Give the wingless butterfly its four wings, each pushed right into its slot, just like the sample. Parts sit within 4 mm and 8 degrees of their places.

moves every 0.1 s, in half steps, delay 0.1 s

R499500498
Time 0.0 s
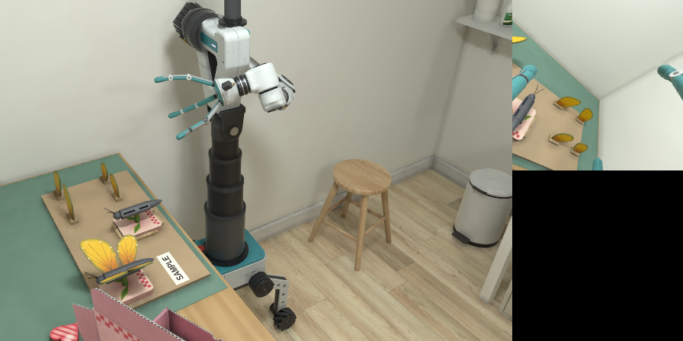C534 R445665572408526470462462584175t500404700i583548700m417548700e528690669

R499494498e489510494
R499484498e471520482
R497466499e456520473
R497452499e452508468
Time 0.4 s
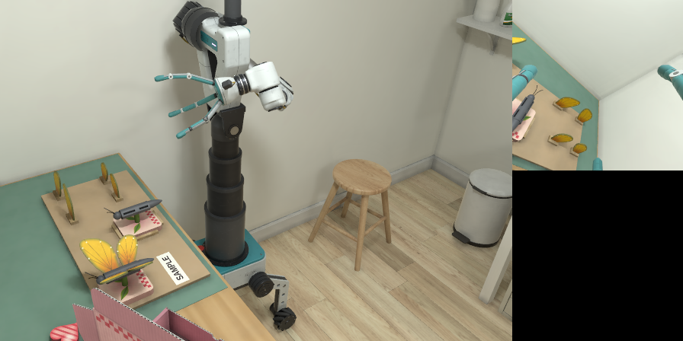C534 R445663572408526470462462584175t500404700i583548700m417548700e526691668

R497438499e455492465
R499436498e464478470
R499436498e472470475
R499442498e477466481
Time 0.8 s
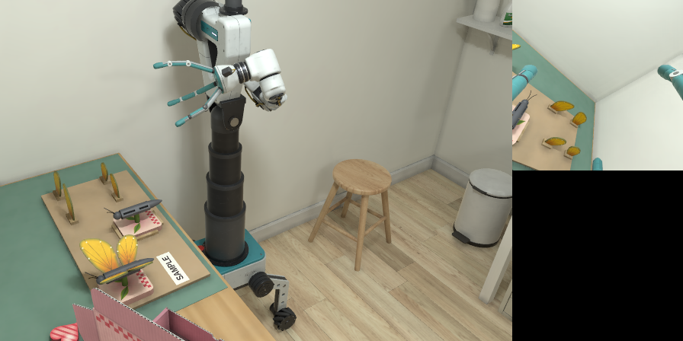C534 R445653572408526470462462584175t500404700i583548700m417548700e518691663

R499446498e479464485
R499448498e483460490
R497448499e492452497
R498446501e503444503
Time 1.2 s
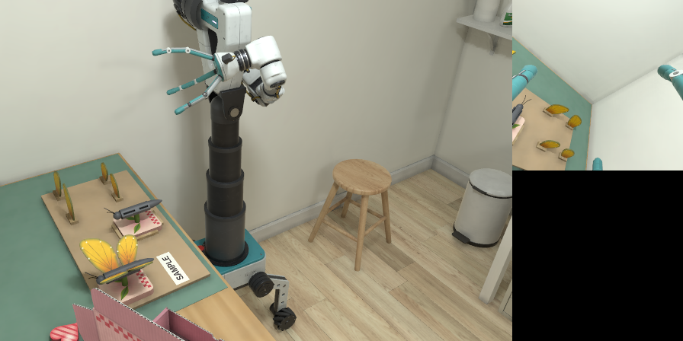C534 R445644572408526470462462584175t500404700i583548700m417548700e515685660

R498448501e512438508
R500456500e512440514
R499470498e511452515
hold
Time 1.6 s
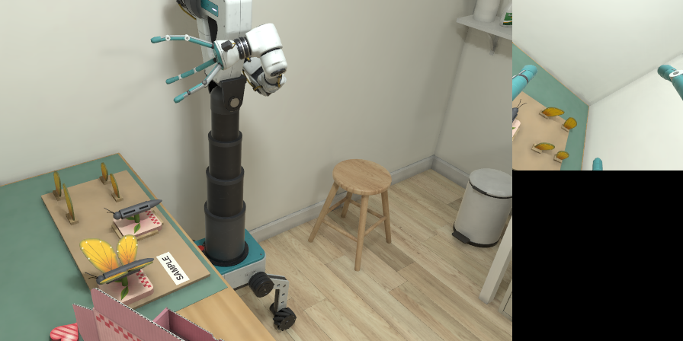C534 R445636572408526470462462584175t500404700i583548700m417548700e516676661

hold
hold
hold
B500502500
B498509500
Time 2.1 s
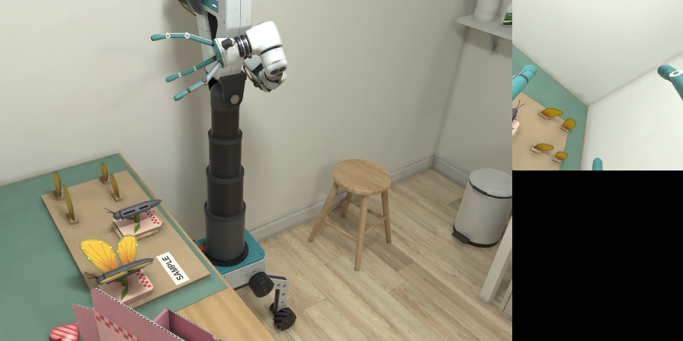C534 R445635572408526470462462584175t500404700i583548700m417548700e516672662

B496519500
B494529499
B493538499
B491547499
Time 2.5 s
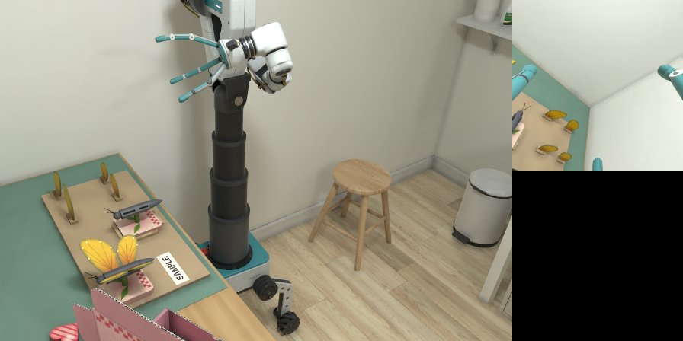C534 R450634567408526470462463585175t500404700i583548700m417548700e521672657

B489554499
B488559498
B488564498
B487567498
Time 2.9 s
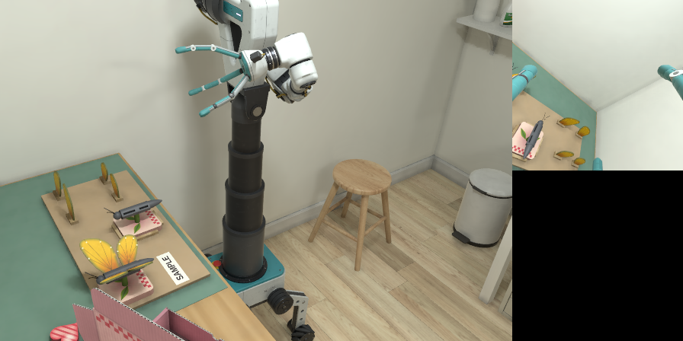C534 R466635547408526471463462585175t500404700i583548700m417548700e536672639

B486568498
B486568498
B487568499
B487565499
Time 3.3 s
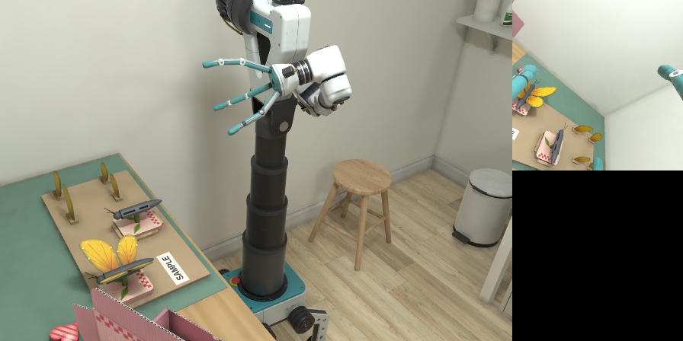C534 R485635526408526471463462585175t500404700i583548700m417548700e555672618

B488561498
B489555498
B491548499
B492540499
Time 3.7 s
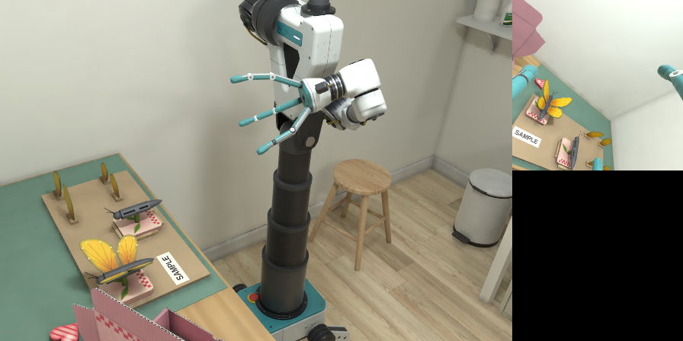C534 R502635506408526472463462585175t500404700i583548700m417548700e572672598

B494532499
B495522500
B498512500
hold
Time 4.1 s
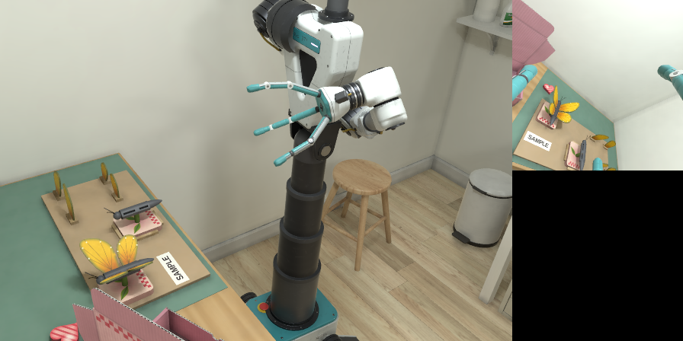C534 R510635496408526472464462585175t500404700i583548700m417548700e582672587

hold
hold
hold
hold
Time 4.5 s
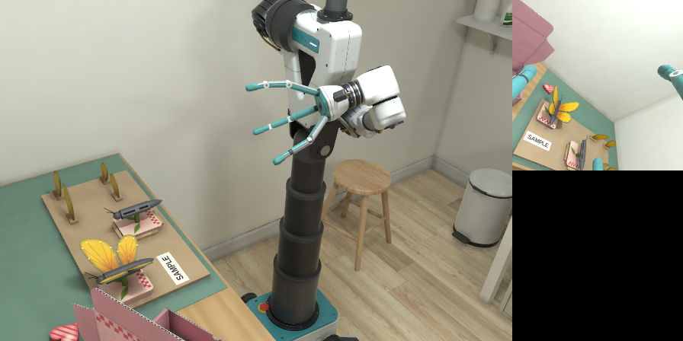C534 R509635498408526472463462585175t500404700i583548700m417548700e582673587

hold
hold
hold
hold
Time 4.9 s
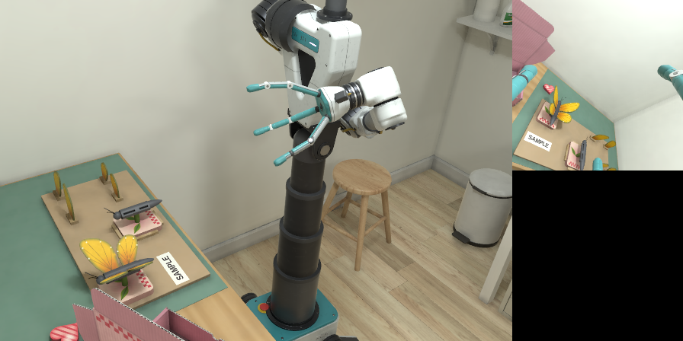C534 R509635497408526472464462585175t500404700i583548700m417548700e582672586

R522512491500494496500t500503500i498499500m502499500
R547526483500490489500t500508500i493496500m507496500
R577540477499484483500t500512500i490494500m510494500
R595548478498480479500t500511500i490495500m510495500
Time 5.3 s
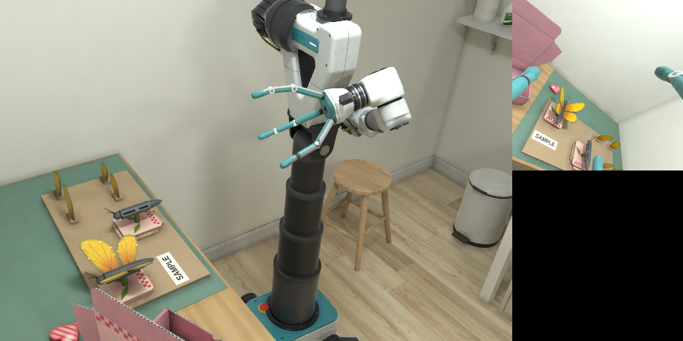C534 R514637495410529469459463584167t500410700i578545700m422545700e583672587

R606556480499478477500t500511500i491495500m509495500
R615560485501476476500t500511500i491495500m509495500
R619562490503476475500t500511500i491494500m509494500
R620564498504476474500t500511500i491494500m509494500
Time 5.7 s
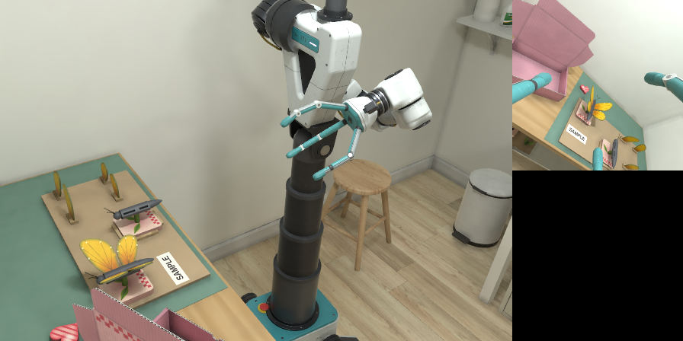C534 R533648491419540458445470578137t500426700i565538700m435538700e587669594

R620562508506476474500t500511500i491494500m509494500
R620562517507476475500t500511500i490495500m510495500
R617562527510476476500t500511500i490495500m510495500
R614564535511476480500t500511500i490495500m510495500
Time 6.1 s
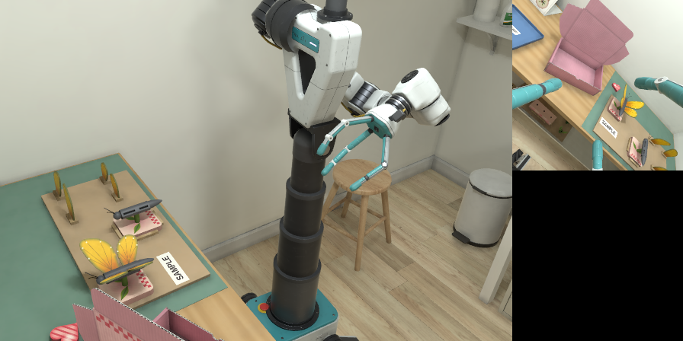C534 R554659491432552449431476568108t500441700i553530700m447530700e590666603

R610562545512474482500t500511500i490494500m510494500
R607562555513474484500t500512500i490494500m510494500
R601562566513472484500t500512500i490494500m510494500
R598562574514472486500t500512500i490494500m510494500
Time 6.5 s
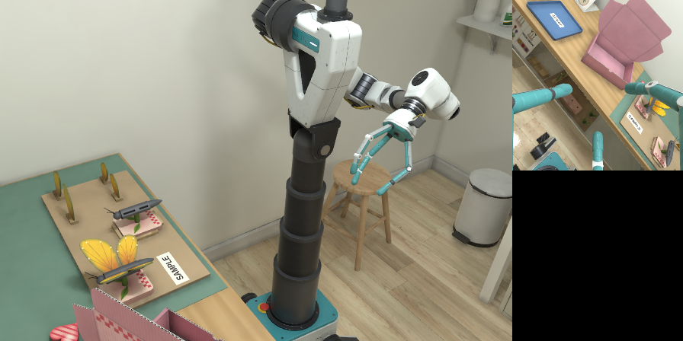C534 R574671499445562443419480556078t500456700i540523700m460523700e591664616

R589560584517472489500t500512500i489494500m511494500
R583558591518472490500t500513500i489494500m511494500
R576556599518472492500t500513500i489494500m511494500
R568556606517472493500t500511500i489493500m511493500
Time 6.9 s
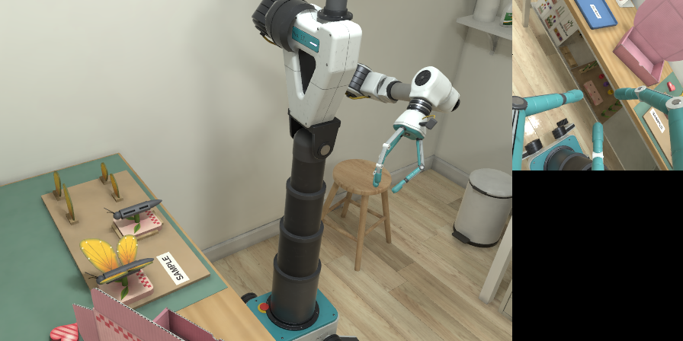C534 R591681513459570441410481540046t500473700i527516700m473516700e588662631

R558556613517472495500i495497500m505497500
R549552618518472497500i495497500m505497500
R538550623520472496500t500504498i495497498m505497498
R531546626521472498500t500510496i487492495m513492495
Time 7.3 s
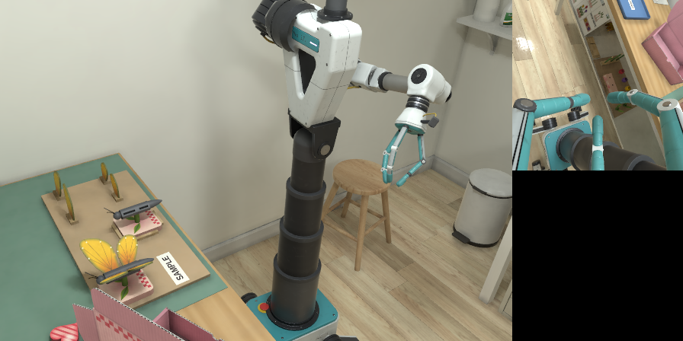C534 R602691533471577443405481523027t500482700i518510700m482510700e581660647

R518544627520472500500t500499500i499499500m501499500
R508540629520472502500t500496502i503502502m497502502e423496575
R498538631520474502500e413506566
R488534633521474504500e409502564
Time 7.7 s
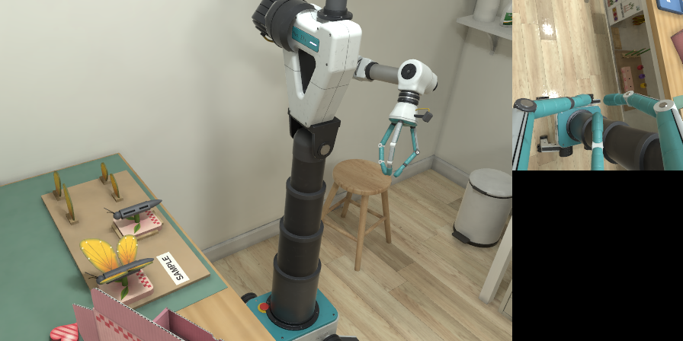C534 R606699555480583448402479504021t500482699i515508699m485508699e570657662

R477532633522476506500e412484569
R467530630523476508500e413472571
R458526628523476508500e409466568
R447524624524478510500e406464565
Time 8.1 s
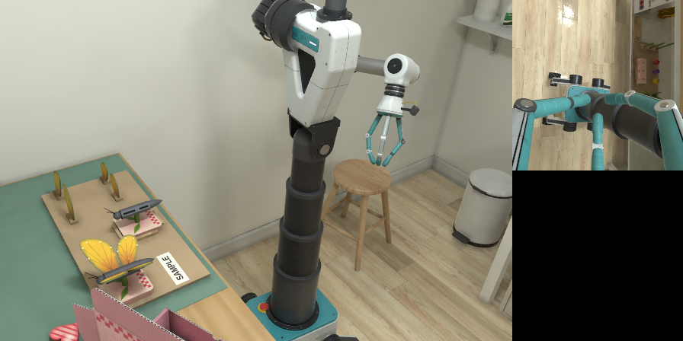C534 R602705579485588455404477487023t500482700i515509699m485509699e555656673

R434520618522478510500e402460560
R426520613521480513500e399458555
R414518605520480516500e398458547
R404516596517482521500e398458540
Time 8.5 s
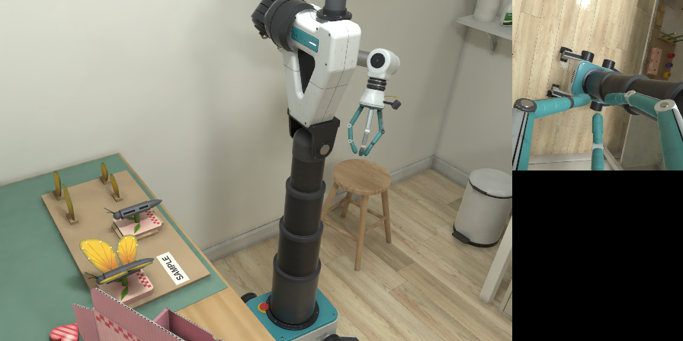C534 R592709600485592464408474472023t500482700i515509699m485509699e539650684

R392516584516484524500e399458533
R385514572513484527500e402458525
R377512558510486530500e404460520
R371512545507486532500
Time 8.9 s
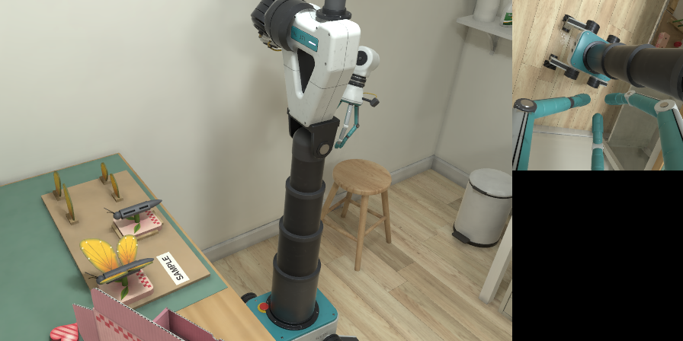C534 R573712615476592470415465460023t500482700i515509699m485509699e523643690

R368508531504488535500
R365506519502488536500
R363504509499490539500
R361502499499490539500
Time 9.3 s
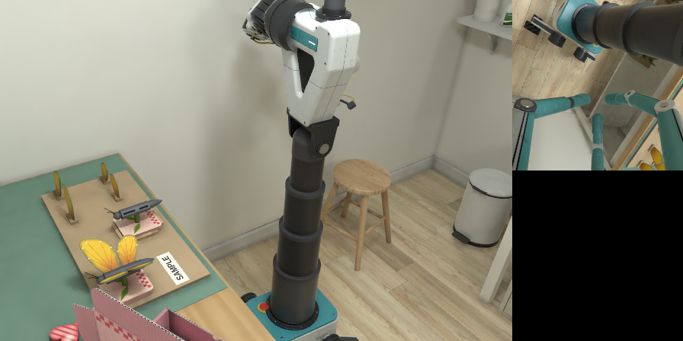C534 R550714621460587470427450453023t500482700i515509699m485509699e508637692

R362502492497490540500
R363500483497492540500
R363500477497494540500
R363500472499494539500
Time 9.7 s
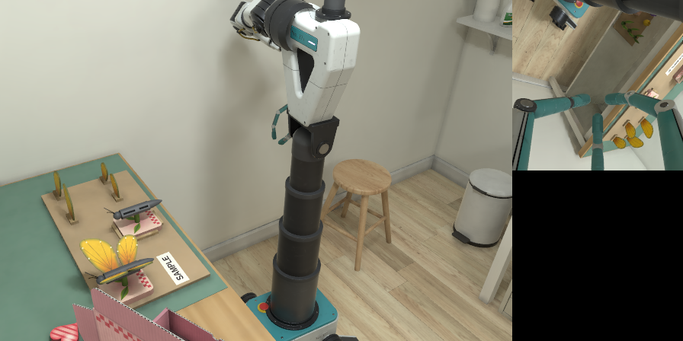C534 R525714620443575466443434450023t500482700i515509699m485509699e498632692

R363500468501496539500
R364500465503498538500
R365498463505502537500
R367498460506504534500
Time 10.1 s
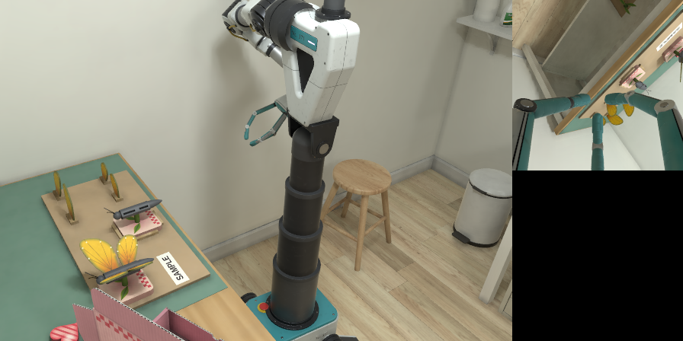C534 R501713616429561465460424449023t500482700i515509699m485509699e491631690

R365496456507506532500
R365496456508510529500
R364494455509512527500
R365492456510514524500
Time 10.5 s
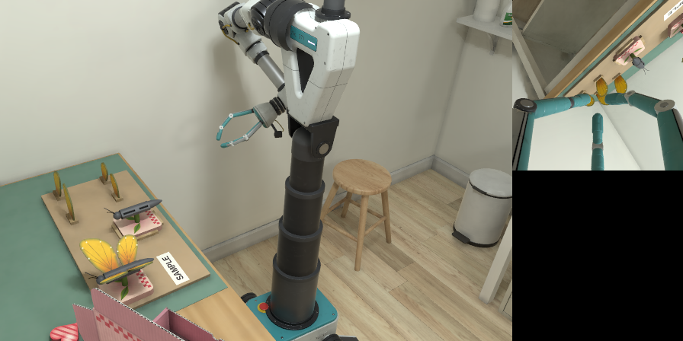C534 R477712609417548470473420447023t500482700i515509699m485509699e487633689

R365492456511516521500
R365490456512518519500
R364490459512520514500
R364490459513520510500e470530474
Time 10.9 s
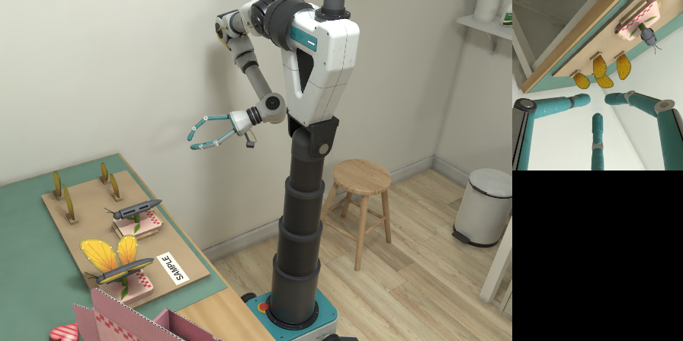C534 R454710603410538481478420444023t500482700i515509699m485509699e485638686

R363490462514522503500
R360492461514524498500
R361496462516524491500
R363502462516524482500
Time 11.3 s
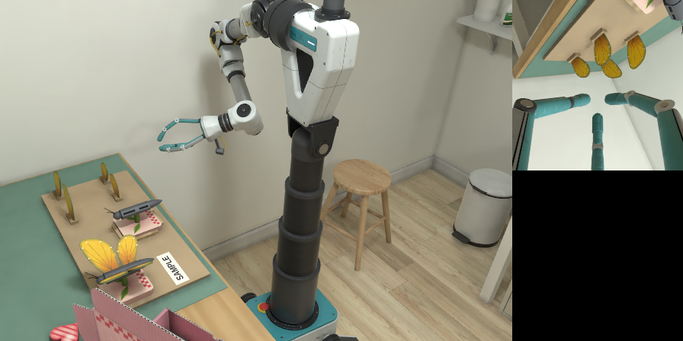C534 R430709598407537497472424441023t500482700i515509699m485509699e480645680

R369510461517524473500
R378520462516522465500e449536445
R397526465513518458500
R413530467511514454500
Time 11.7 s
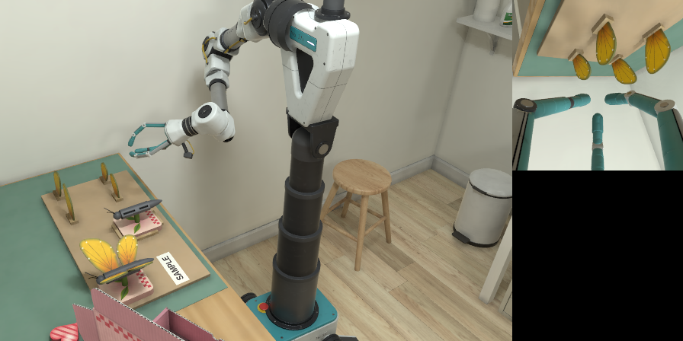C534 R408713594415550513453436439023t500482700i515509699m485509699e474653672

R433532469508512451500
R447532470508510451500
R460528471505506450500e453504455
R469526472503506451500e450494458
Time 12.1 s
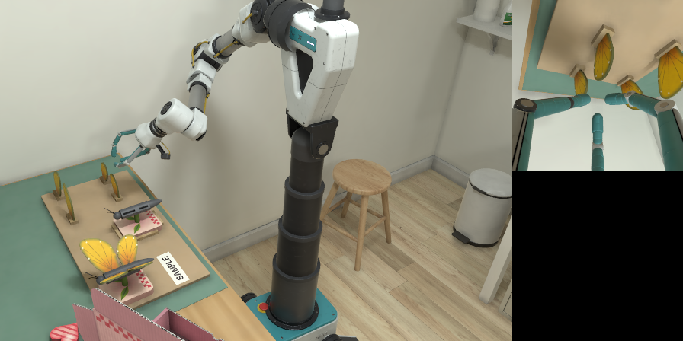C534 R397720589433571522433455441023t500482700i515509699m484509699e466658662

R477522475501504450500
R482518477502504452500
R488512481501504454500
R493508483499502457500
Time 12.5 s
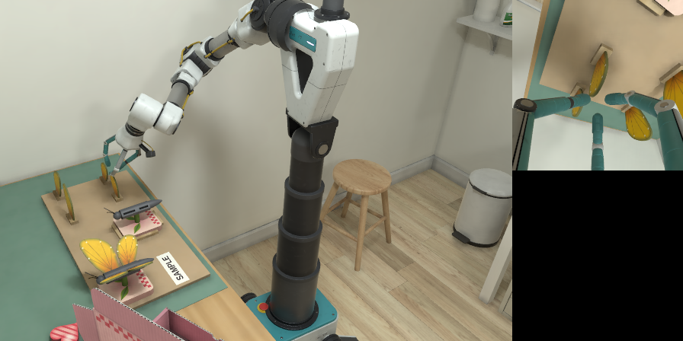C534 R393725586456586525422477442023t500482700i515509699m484509699e458658654

R496504486499502461500
R496500491499502466500
R500498494499502472500
R498496496500502478500
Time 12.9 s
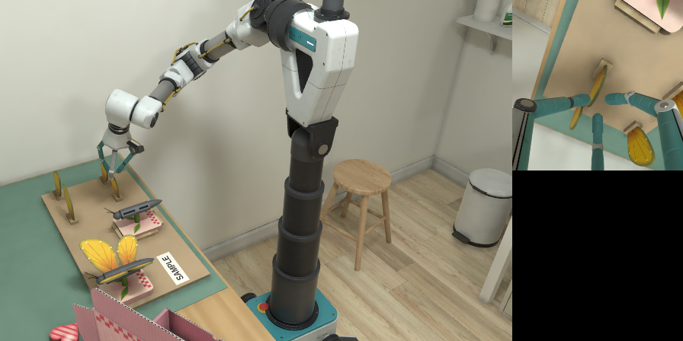C534 R394727584476594524418494443023t500482700i515509699m484509699e453658648

R501496497499502487500
R502496499500502494500
hold
hold
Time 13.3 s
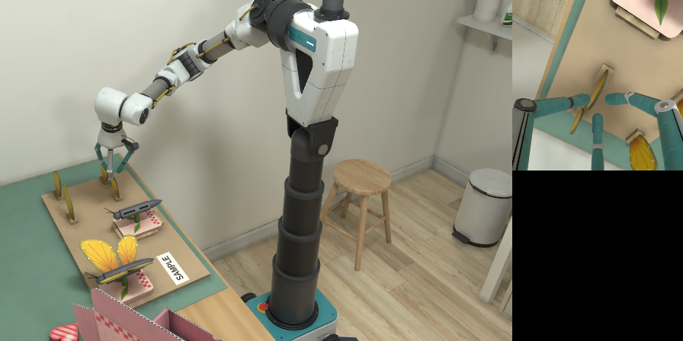C534 R394727583484596524417500444023t500482700i515509699m484509699e451657645

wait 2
R504498498
R506496498
hold
R506496498
R504496498
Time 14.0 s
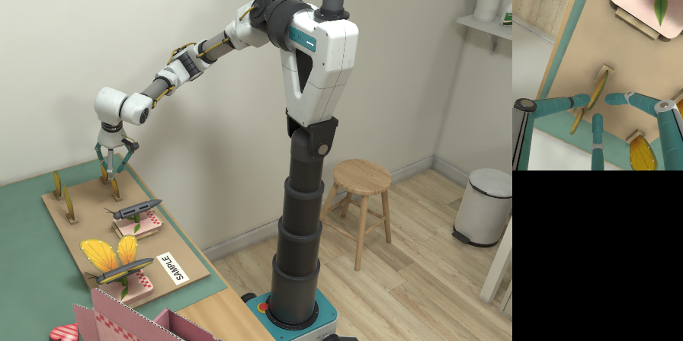C534 R394727583484596524417500444023t500482700i515509699m484509699e451658645

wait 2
R504510498
R504526500t500503500i498499500m502499500
R504542500t500505498i494497498m506497498
R503550501t500502500i498499500m502499500
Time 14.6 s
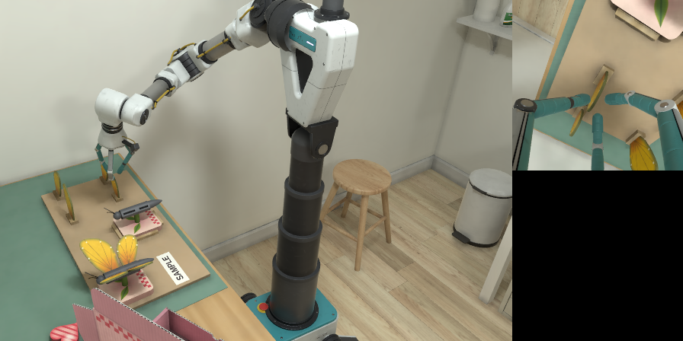C534 R394728583484596524417500444022t500483700i515509699m485509700e451658645

R503550501
R503546501
R502536499499498503500
R502528499
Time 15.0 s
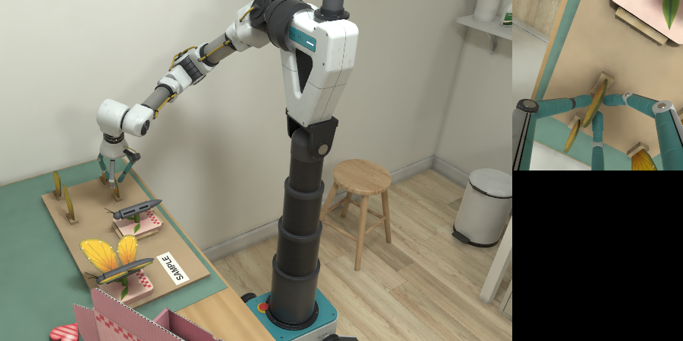C534 R394737583484596524417501444017t500485700i513508699m487508699e453661644

hold
R503506501
hold
Rt500503500i498499500m502499500
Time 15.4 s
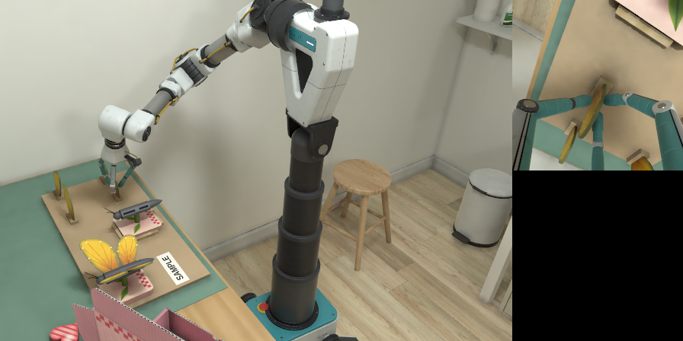C534 R394741583483596524418500443017t500485700i513508699m487508699e454662644

Rt500505500i496497500m504497500
Rt500505500
Rt500505500i496497500m504497500
Rt500505500i496498500m504498500
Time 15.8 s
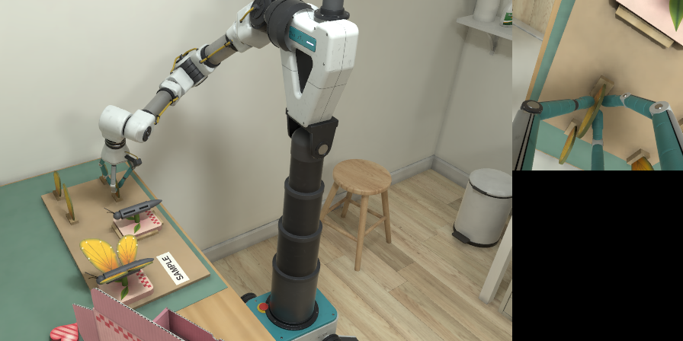C534 R394741583483596524418500443009t500489700i510506699m490505699e454662644

Rt500501500i496497500m501500500
Ri495497500
Rt500504499i498498499m502498499
Rt500511496i490493495m511493495
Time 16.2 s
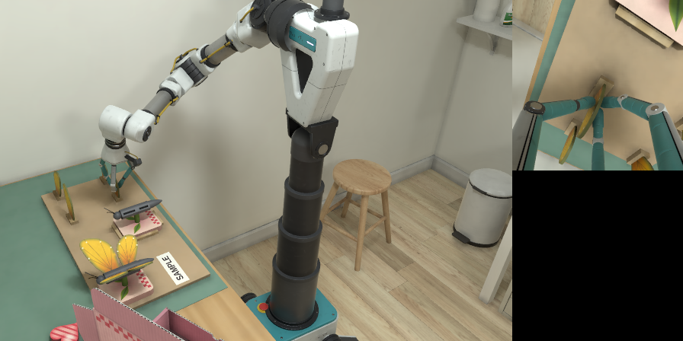C534 R394741583483596524418500443005t500490700i506505700m492505700e454662644

Rt500518493i482488490m520488491
R504496498t500521491i477485488m523485489
R504490498
R504482498
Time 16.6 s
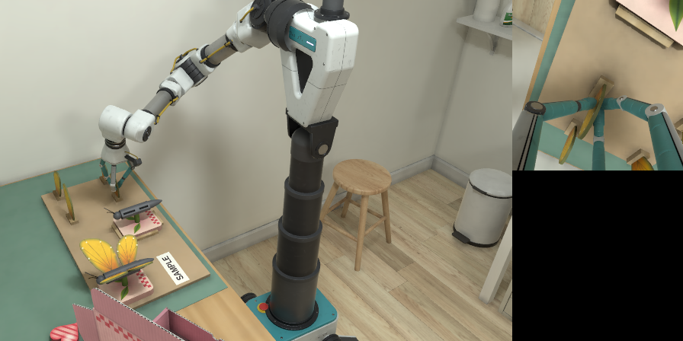C534 R394741583483596524418500443000t500493699i504504699m496504698e454662644

R502470499m520486489
R502464499
R502462499
R504466498
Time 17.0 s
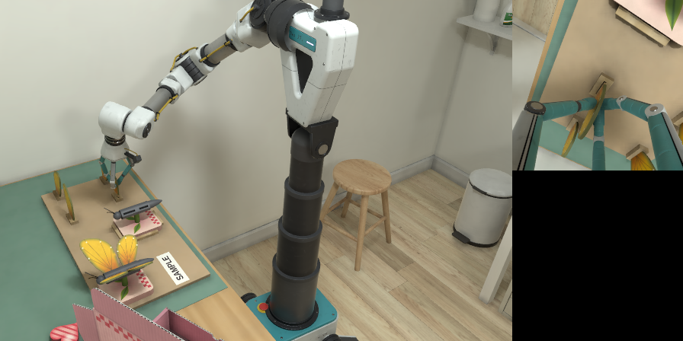C534 R394737583483596524418499443000t500493699i504504699m496504698e453661644

R504476500
hold
R502492499
hold
